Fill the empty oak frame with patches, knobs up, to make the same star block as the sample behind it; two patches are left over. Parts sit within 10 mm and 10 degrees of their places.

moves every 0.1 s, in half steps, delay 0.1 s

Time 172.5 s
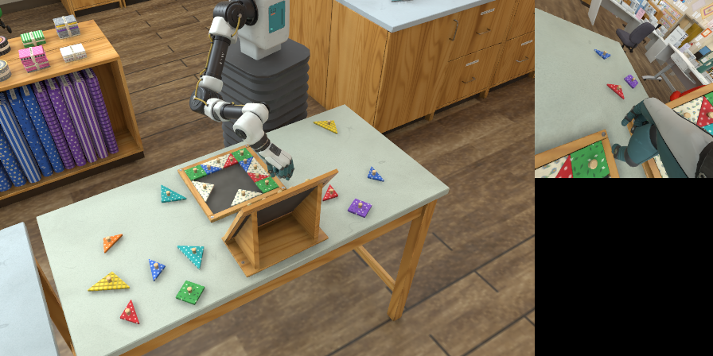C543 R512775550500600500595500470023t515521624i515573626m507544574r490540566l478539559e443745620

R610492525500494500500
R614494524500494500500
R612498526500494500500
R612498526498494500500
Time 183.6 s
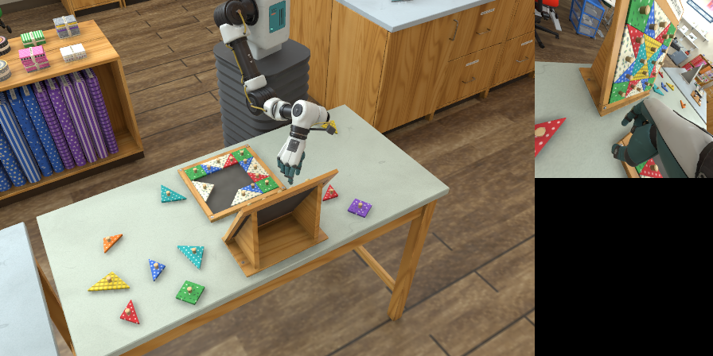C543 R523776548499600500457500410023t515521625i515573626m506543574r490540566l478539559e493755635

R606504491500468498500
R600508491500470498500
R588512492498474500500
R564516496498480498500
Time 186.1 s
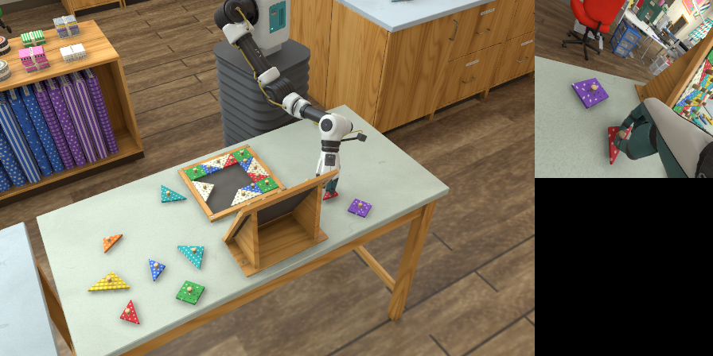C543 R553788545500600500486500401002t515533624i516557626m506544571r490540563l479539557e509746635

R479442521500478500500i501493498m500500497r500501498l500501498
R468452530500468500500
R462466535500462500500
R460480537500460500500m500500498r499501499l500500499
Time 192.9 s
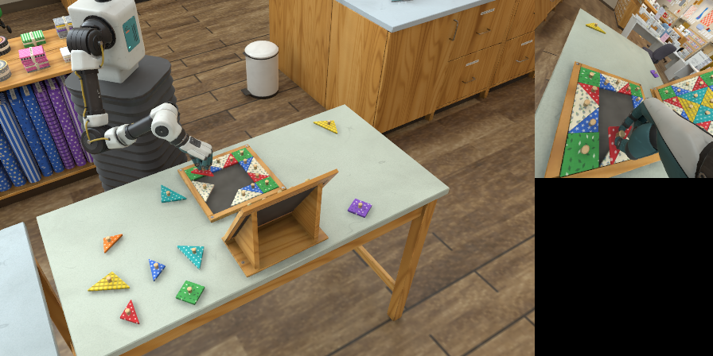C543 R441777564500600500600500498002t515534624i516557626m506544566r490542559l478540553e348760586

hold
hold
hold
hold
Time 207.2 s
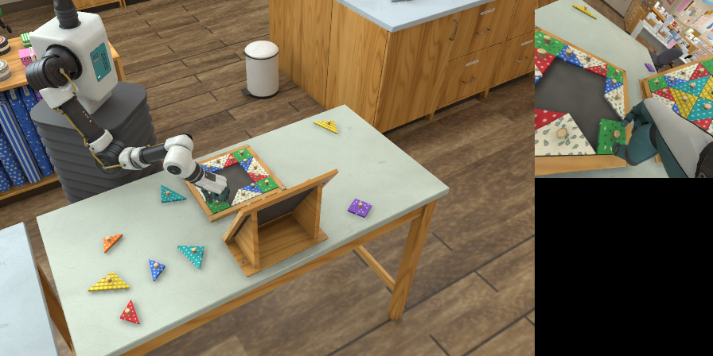C543 R455784531500600500599500510020t515522625i515572626m507543569r490541562l478540555e366761562

R461462434500514500500r500500502l500500502
R450472415500518500500m500501502r500500502
R446480407500520500500l500500502
R443486406500522500500r500499501
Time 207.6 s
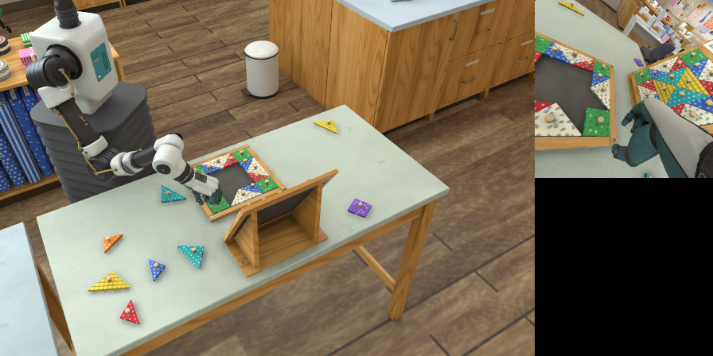C543 R449777519500600500600500502022t515521624i515573626m507543574r490541565l478540557e361761550

R445486406500522500500r500499501
R445488406500522500500l501499501
R445488406500522500500
R443492404498522500500
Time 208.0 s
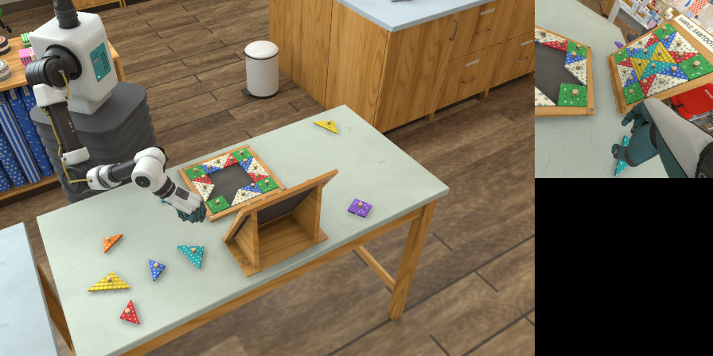C543 R438775499500600500599500486022t515521624i515573626m507543574r490540566l478540559e347756532

R443494406498520500500
R445496406500520500500
R445496406500522500500
R445500406500522500500
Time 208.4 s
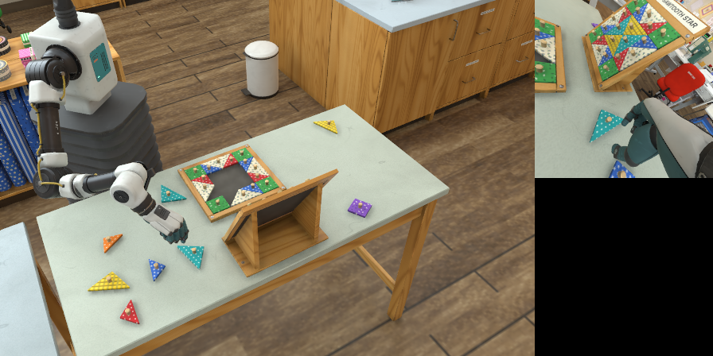C543 R427774479500600500596500471022t515521624i515573626m507543574r490540566l479539559e333747517

R445502406498520500500
R445504404498520500500
R445504406498522500500
R445506406500522500500
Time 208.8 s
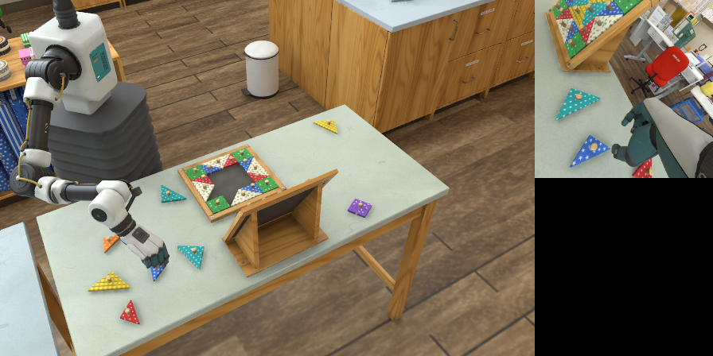C543 R416775458500600500591500457022t515521624i515573626m507543574r490540566l479539559e324736508

R448508407500522500500
R450510413498520500500
R455514425498516500500
R466514444498512500500
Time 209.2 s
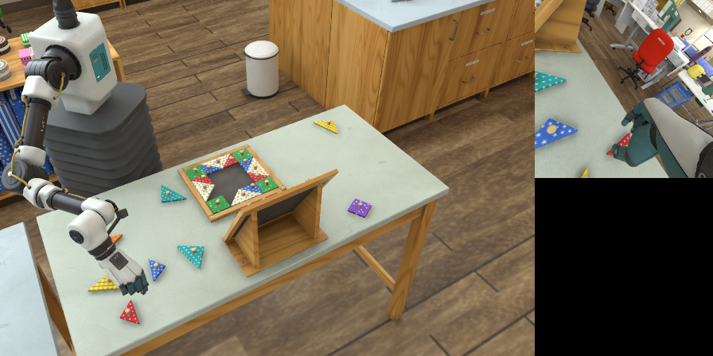C543 R405777438500600501583500444022t515521624i515573626m507543574r490540566l479539559e324731504

R477516463500508500500
R491510485498504500500
R498502498498502500500
hold
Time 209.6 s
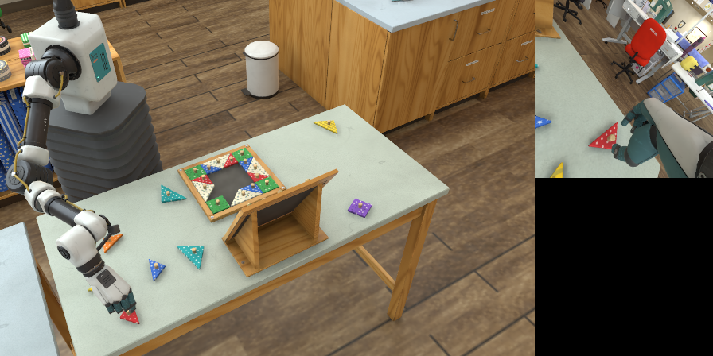C543 R400781429500600500579500439022t515521624i515573626m507543574r490540566l479539559e327730504

R498496504
hold
R498506504t500505500i500494500
R498522506
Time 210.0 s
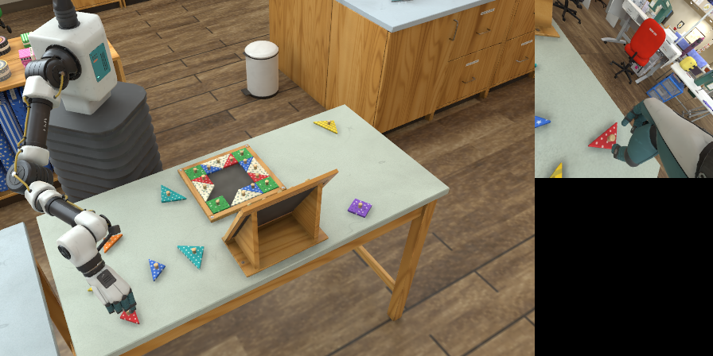C543 R400781429500600500579500439022t515521624i515573626m507543574r490540566l479539559e327731504

R500534506t500505500i500494500
R500532504t500505500i500494500
R500522504t500504500i501494500
R498512502t500504500i501493500
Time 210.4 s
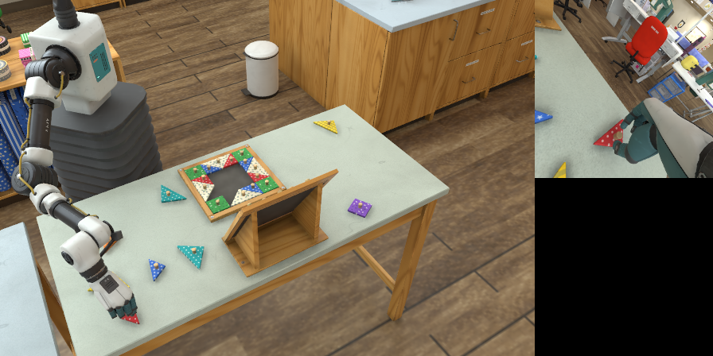C543 R400788429500600500579500439012t515528624i515565626m507543574r490540566l479539559e329734506

R500504502t500504500i501493500
R500500504t499504500i500494500
Rt499505500i500493500
Rt500501499i500496499
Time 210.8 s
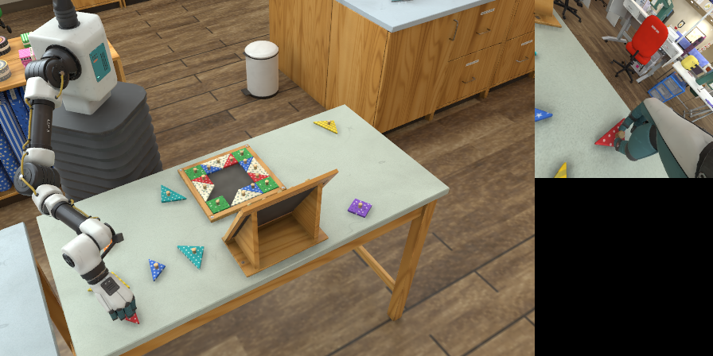C543 R400790429500600500579500439004t515531625i516558626m507543574r490540566l479539559e330735506

Rt501505498i501493497m500500499r500500499l500500499
R498496502t501506498i501492496m500500497r500500497l500500497
R498490502t501511498i501492497
R498484502t501510498m500500497r500500497
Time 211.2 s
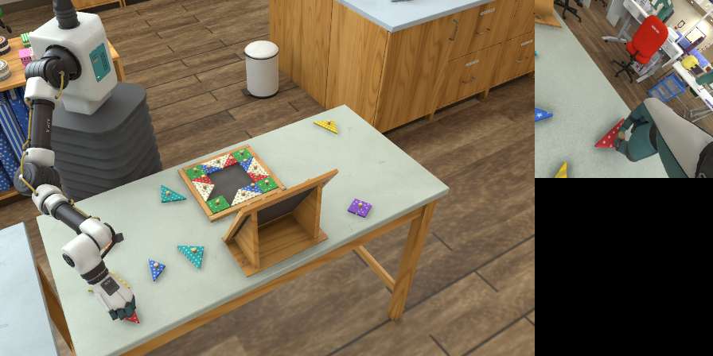C543 R400790429500600500579500439003t515531624i516555626m507543572r490540564l478539557e330735506

R500474504m500500497r500500497l501501498
R500468504
R500456504t501508498m500500497r500501498l500501498
R498450502
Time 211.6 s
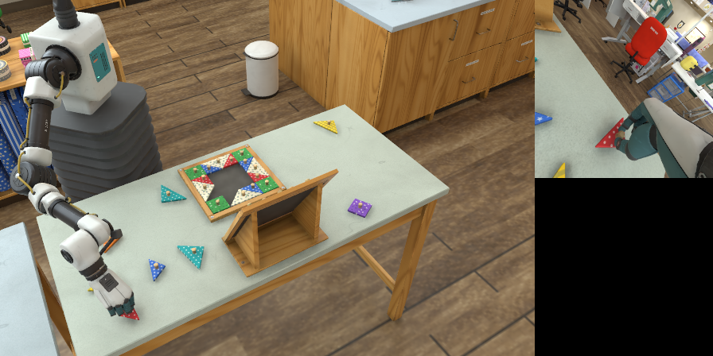C543 R400785429500600500579500439002t515533624i516556626m507543569r490540561l479540555e328733505

R498452502
R498464504502500500500m500501499r500501499
R500480504
hold
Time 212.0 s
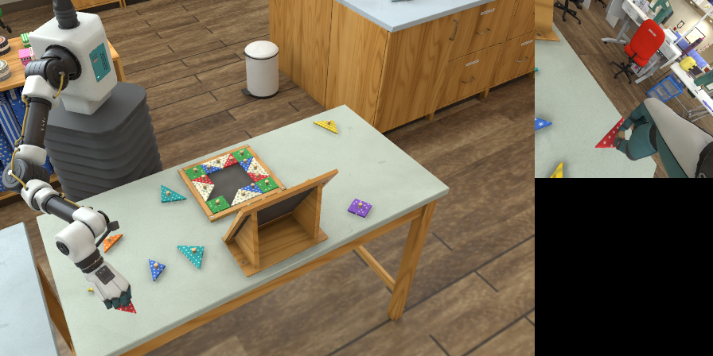C543 R400777429500600500579500439003t515533624i516556626m507544567r490541560l478541554e325729503

R500496502
hold
hold
B499503502
B494511508
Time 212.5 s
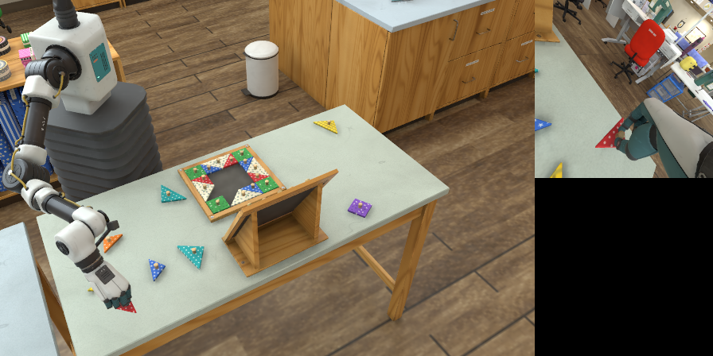C543 R400777429500600501579500439003t515533624i516556626m507544566r490541560l478541554e325728503

B488522516
B482533524
B478540529
B475545532
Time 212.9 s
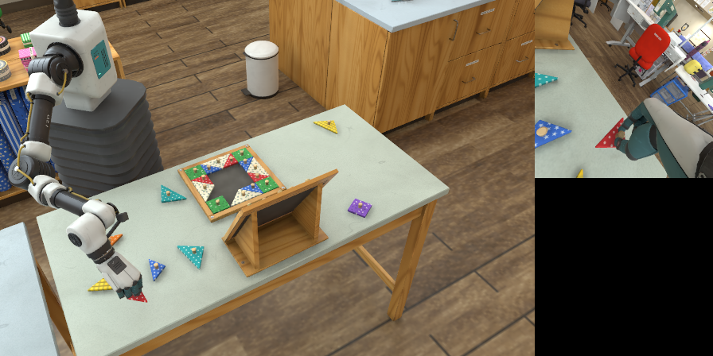C543 R407777441500600501582501442003t515533624i516556626m507544566r490541560l478541554e328728511

B475544532
R496500498 B478540530
R498502496500502500500 B482532525
B487523518
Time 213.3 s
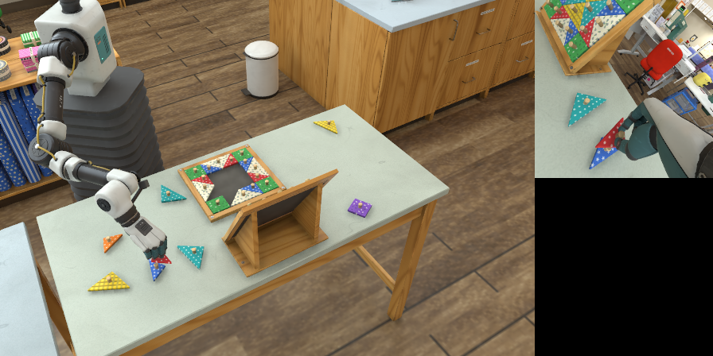C543 R418776471500600500587500450003t515533624i516556626m507544566r490541560l478541554e334728532

Rt502508498 B493512509
hold
hold
hold
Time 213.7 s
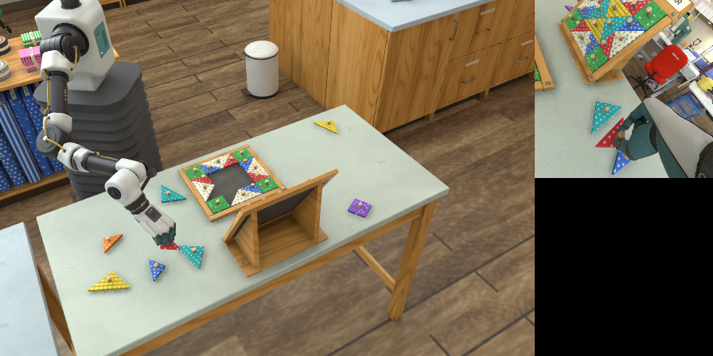C543 R422776481500600500588500453003t515533624i516556626m507544566r490541560l478541554e336729539

hold
hold
hold
hold
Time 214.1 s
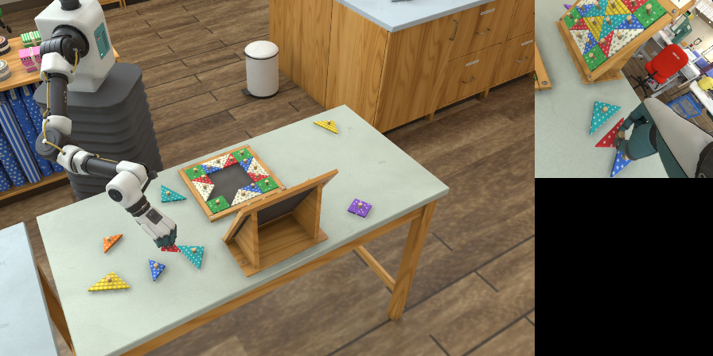C543 R422777480500600500588500453003t515533624i516556626m507544566r490541560l478541554e336729539

hold
hold
hold
R511492521500508500500
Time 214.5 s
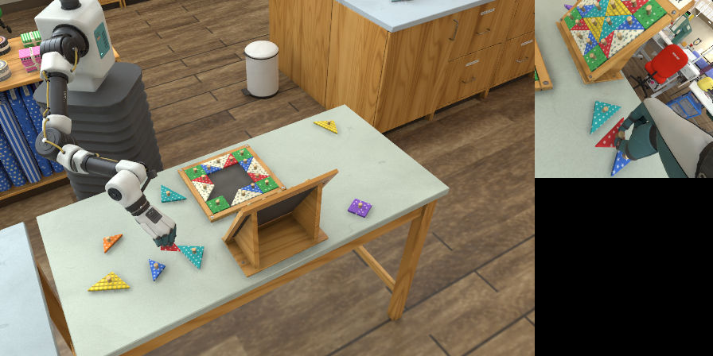C543 R422777480500600500588500453003t515533624i516556626m507544566r490541560l478541554e336729539

R525490540500516500500
R538488564500524500500
R551486579498530500500
R560486590498536500500
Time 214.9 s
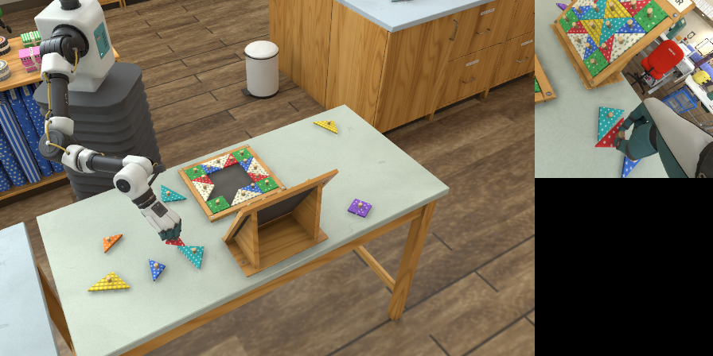C543 R427776487500600500583500444003t515533624i516556626m507544566r490541560l478541554e337733542

R565488596500538500500
R565490598500540500500
R565494596500540500500
R565496596500540500500
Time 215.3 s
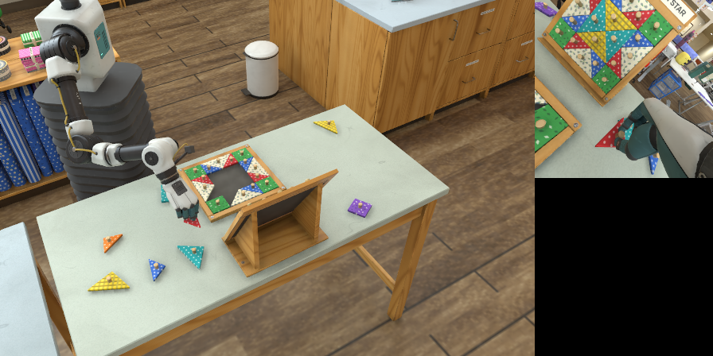C543 R439774506500600500565500424003t515533624i516556626m507544566r490541560l478541554e352746557

R563500596500540502500
R563502594498540502500
R561506594498538500500
R556512588498534500500
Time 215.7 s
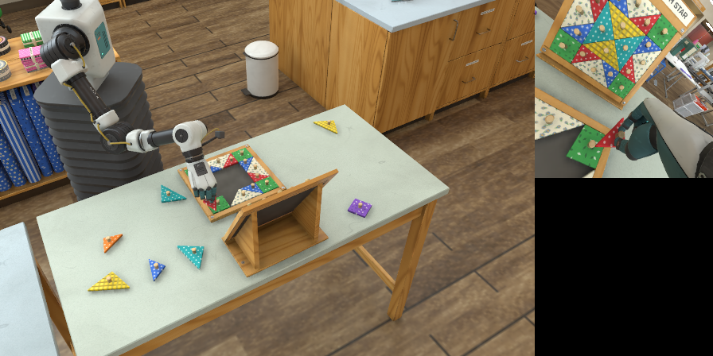C543 R453774526500600500540500408003t515533624i516556626m507544566r490541560l478541554e372751579

R549518575500530500500
R534524554500524500500
R520526533500514500500
R507516516500506500500
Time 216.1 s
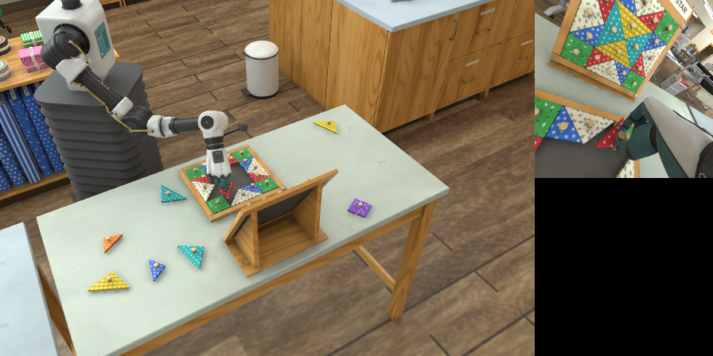C543 R463779541500600500519500402003t515533624i516556626m507544566r490541560l478541554e384747594

hold
hold
hold
hold
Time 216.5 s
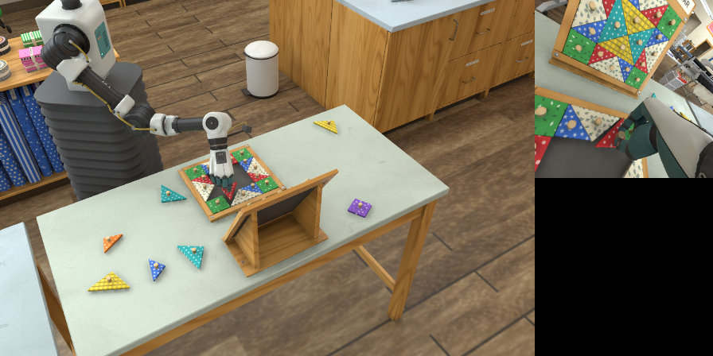C543 R464781543500600500517500401003t515533624i516556626m507544566r490541560l478541554e385746596

R498500502500504500500
R498504502500508500500
R498504502500510500500
R498504502500510500500
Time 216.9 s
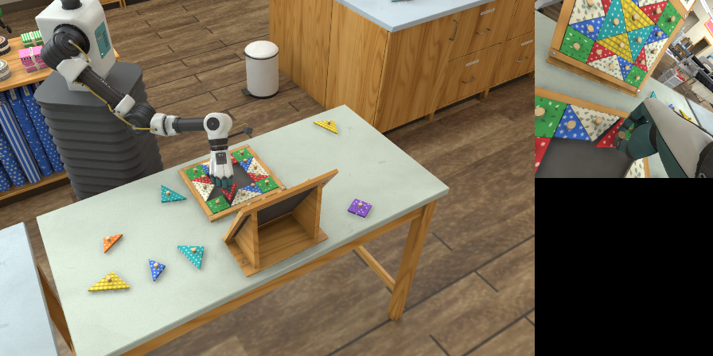C543 R464782543500600500513500401003t515533624i516556626m507544566r490541560l478541554e385746596

R498506502
R498510502
R498514502
R498516502
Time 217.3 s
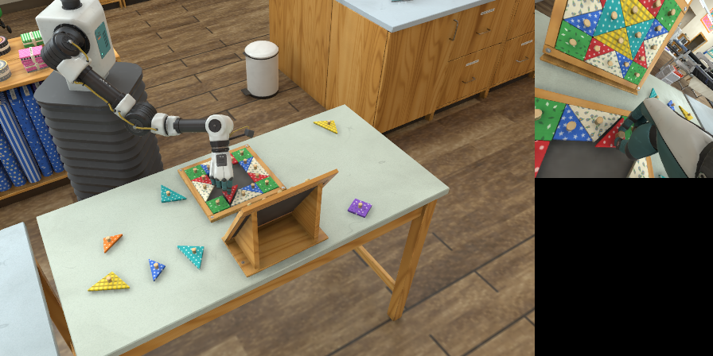C543 R464785543500600500510500400003t515533624i516556626m507544566r490541560l478541554e386745596

R498512500
R500506496
R499500488
R501498484
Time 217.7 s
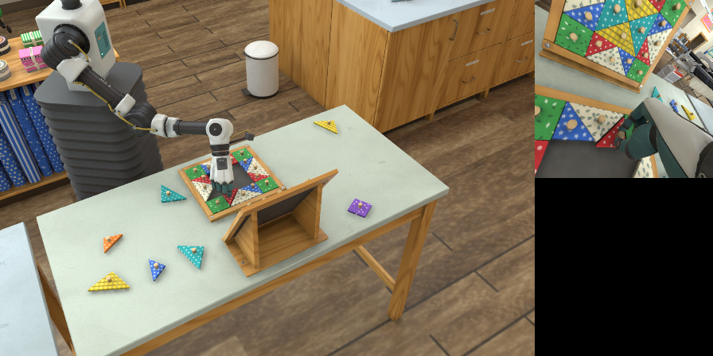C543 R464788542500600500510500400003t515532625i516556626m507544566r490541560l478541554e386745596

R499498490
R500498498
hold
hold
Rt502506499i501494498
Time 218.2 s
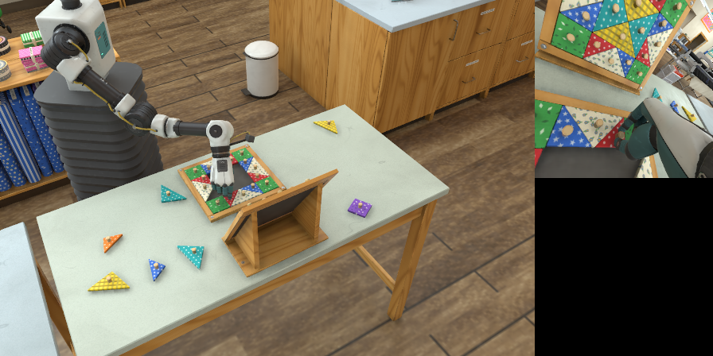C543 R464788540500600500510500400003t515532625i516555626m507544566r490541560l478541554e387744594

R498496500t500502500i500498500
R498494500t500499500i500501500
R498492502t500497500i500504500
R498486502t500496499i499505499
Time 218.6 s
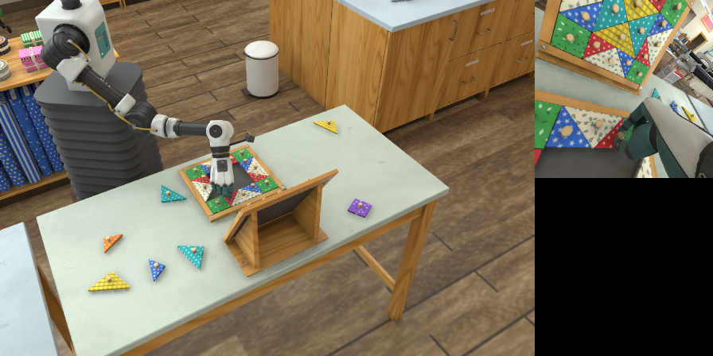C543 R464788540500600500510500400006t515530625i516555627m507544566r490541560l478541554e387744594

R498480502t500486499i499520499m500499504r500500502l500500502
R496468500t500488499i498522498m500499505r500499505
R489458493t500495500i499513499m500499505
R474456470500496500500t500502500i500502500r500499503l500500502
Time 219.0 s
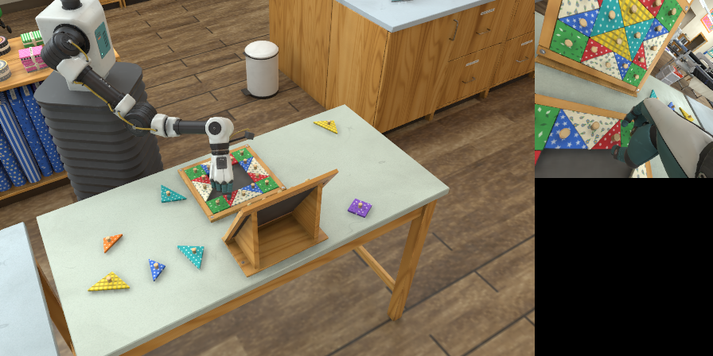C543 R464783540500600500510500400026t515518624i515574625m507543570r490541563l478541556e387744594

R456462445500494500500m500500503r500500502
R443472426500492500500l500500502
R436480418500490500500l501499502
R434484416500490500500
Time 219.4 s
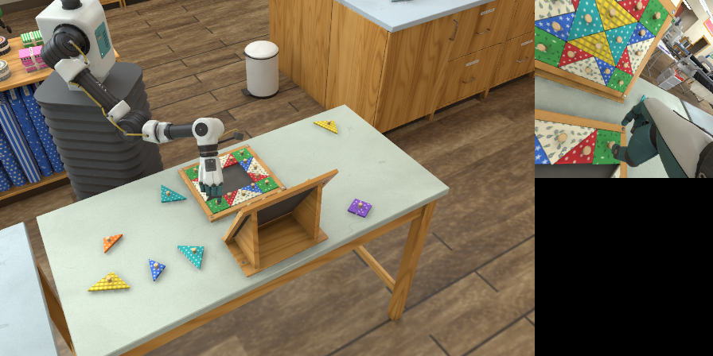C543 R455777527500600500514500401023t515521624i515573626m507543574r490540565l478540558e381747586

R436486418498490500500
R438488420498490500500l500499501
R436492418500490500500
R434494418500490500500
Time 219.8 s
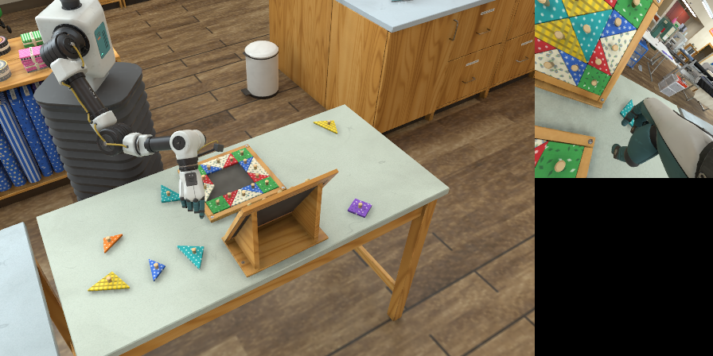C543 R443775509500600500522500402023t515521624i515573626m507543574r490540566l479539559e369748571

R434498416500490500500
R434500416500490500500
R436502418500490498500
R436504420500490498500
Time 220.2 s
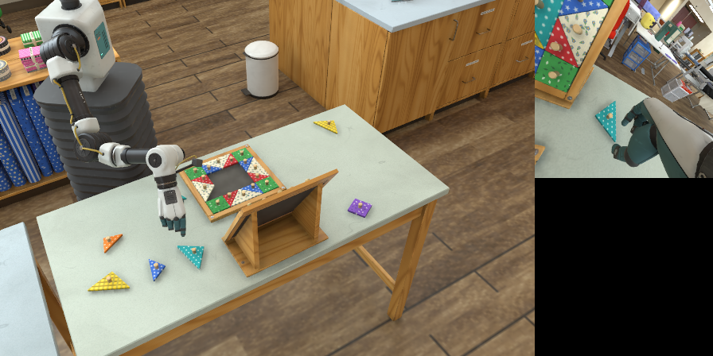C543 R430776491500600500529501404023t515521624i515573626m507543574r490540566l479539560e355744556

R436506420498492500500
R441508424498492500500
R447510433500492500500
R461514453500494500500
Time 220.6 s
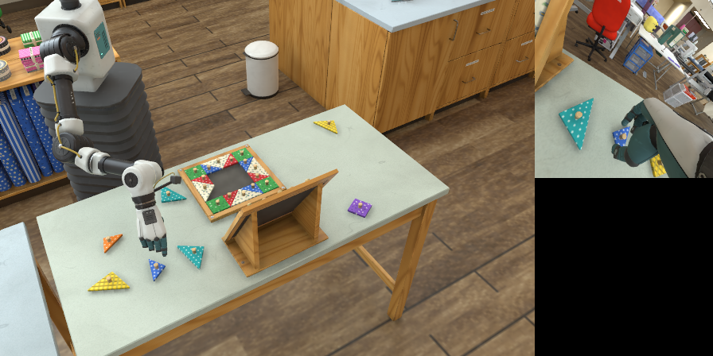C543 R418778474500600500535500406023t515521624i515573626m507543574r490540566l479539560e344737546

R474516468498496500500
R487510487
hold
R498496502500500500500
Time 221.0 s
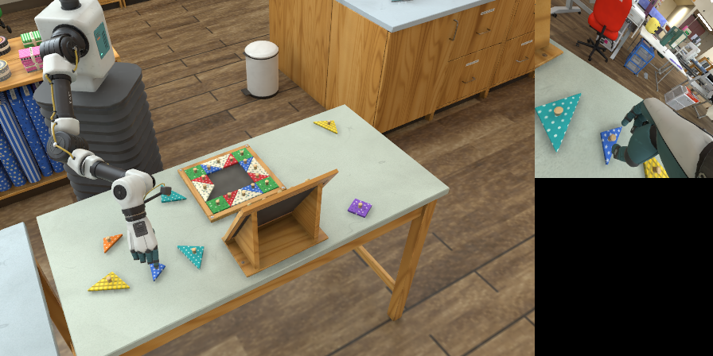C543 R413781468500600500537500407023t515521624i515573626m507543574r490540566l479539560e341735544

hold
hold
R500514504t500505500i500494500
R500530504
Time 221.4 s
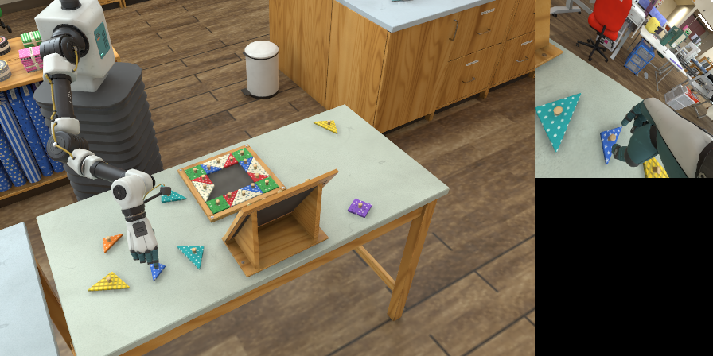C543 R413781468500600500537500407022t515521624i515573626m507543574r490540566l479539560e341734543

R500536504t500505500i500493500
R498528504t500504500i500493500
R498518504t500504500i500493500
R498510504t500504500i501493500
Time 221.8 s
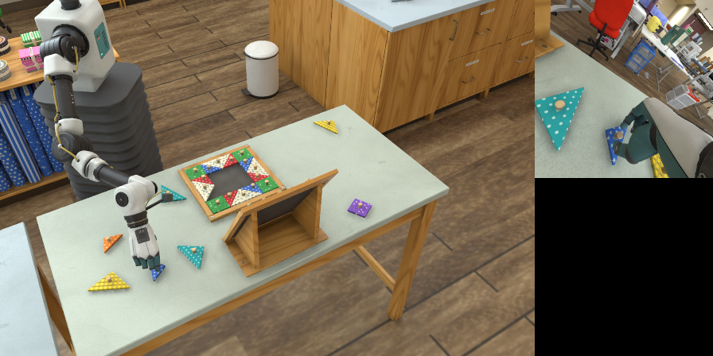C543 R413789468500600500537500407012t515527624i515564626m507543574r490540566l479539560e343737546

Rt500505500i501493500
R498498502t500505500i501493500
Rt500505500i501493500
Rt500502500i501496499
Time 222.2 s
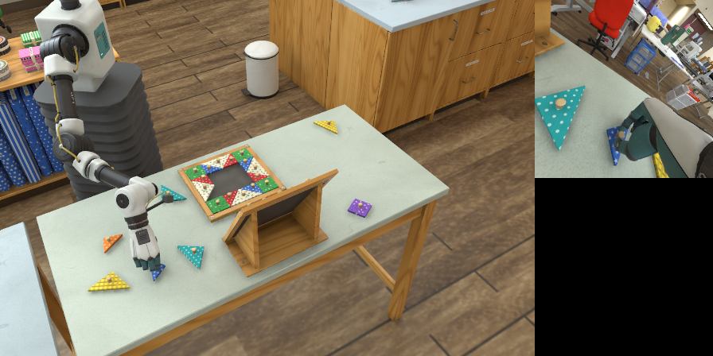C543 R413790468500600500537500407004t515531625i516557627m507543574r490540566l479539560e344738546

Rt500506498i501492497m500500498r500500499l500501498
R498494502i501493497m500500497r500500497l501500497
R498488502t500509498i501491498m500500497l501500497
R498474502i501492498m500500497r500500497l501500497
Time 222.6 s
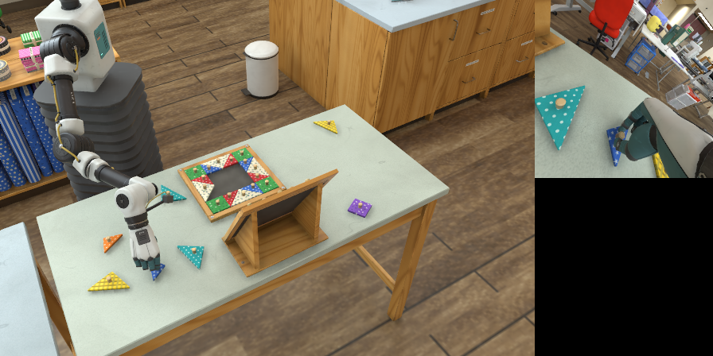C543 R413790468500600500537500407003t515532624i516556626m507543572r490540564l479539558e344738546

R500460504t501508498m500500497r500500497
R507446518500504500500
R519434541500510500500m500500497r499501498l500501498
R533440566500514500500
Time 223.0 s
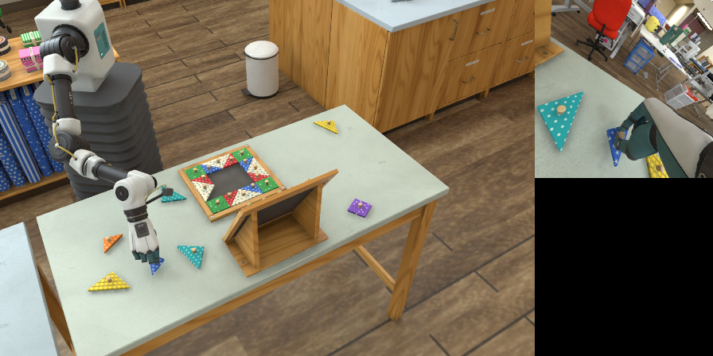C543 R414782470500600500535500406003t515532625i516556626m507543569r491540561l479539555e342736545

R542460585500518500500
R549478597500522500500
R551484599500522500500
R553488601502522500500
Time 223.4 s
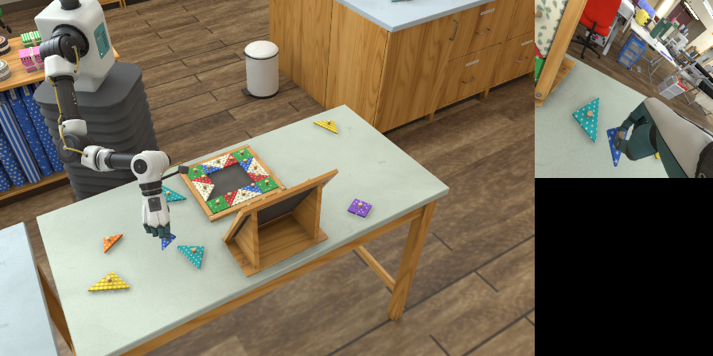C543 R423774488500600500522499403003t515532625i516556626m507543567r490541560l479540554e345740549

R551490599502522500500
R551494597500524500500
R551496599500524502500
R551500599500522502500
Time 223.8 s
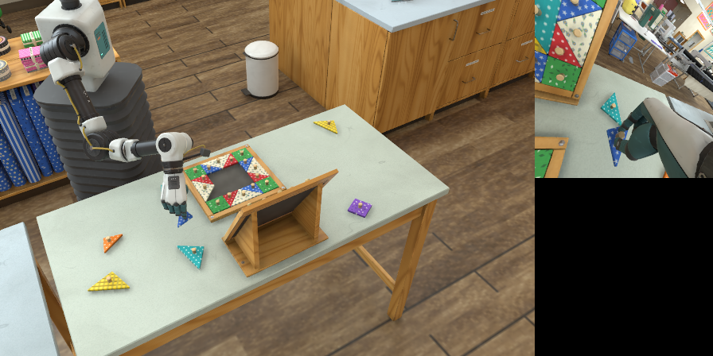C543 R433773508501600500506500400003t515532625i516556626m507543567r490541560l479540554e359749564

R551502599500522500500
R549504599500522500500
R549506599500522500500
R547510595500522500500
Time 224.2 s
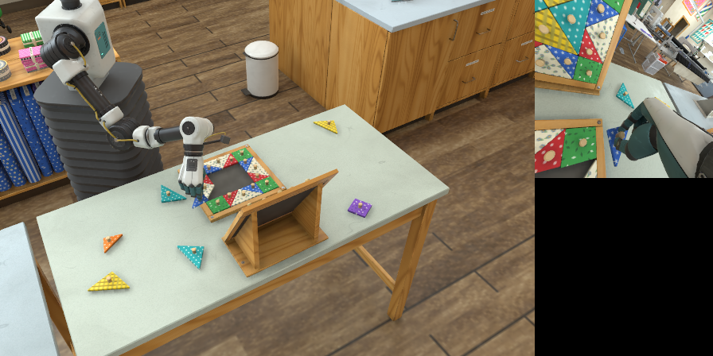C543 R444774528500600500490500401003t515532625i516556626m507543567r490541560l479540554e374751582

R542516585500520500500
R533522566500516500500
R521528545502510500500
R510522525
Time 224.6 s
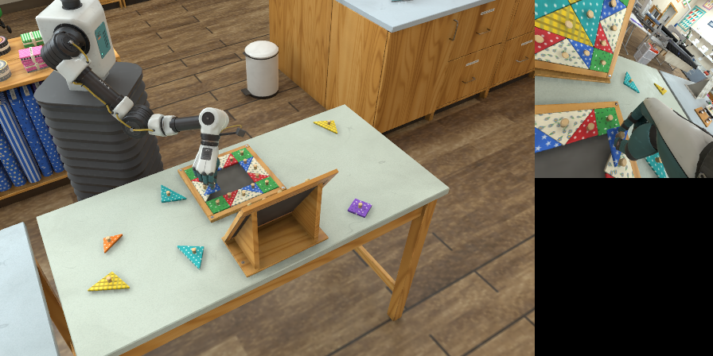C543 R452779544500600500477500403003t515532625i516556626m507543567r490541560l479540554e383748596

R501508510500502500500
hold
R498496502
hold
R500498502
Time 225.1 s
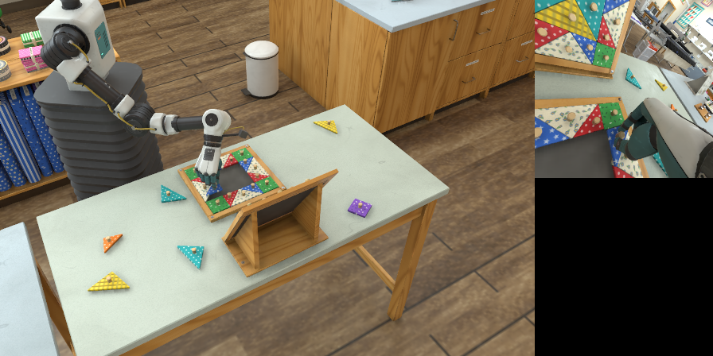C543 R452781546500600500475500403003t515532625i516556626m507543567r490541560l479540554e384748598

R500508502
R500520502500498498500
R498524502
R498520502
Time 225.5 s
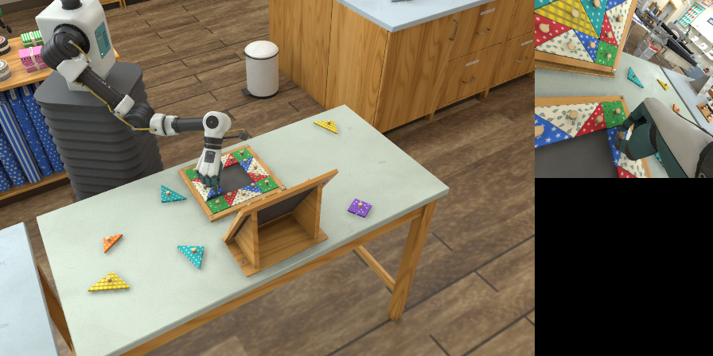C543 R453784546500600500476500403003t515532625i516556626m507543567r490541560l479540554e384748598

R496512500
R494506496
R491502491
R489498489
